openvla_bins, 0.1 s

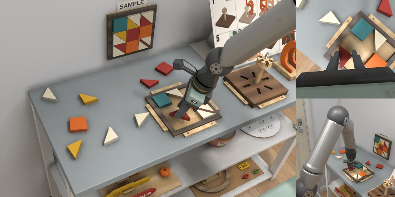R 98 34 1075, -40 58 71, 27 -66 70, 34. Camera 823, 8 -71 -70

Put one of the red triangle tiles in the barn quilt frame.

128 128 128 128 128 128 64
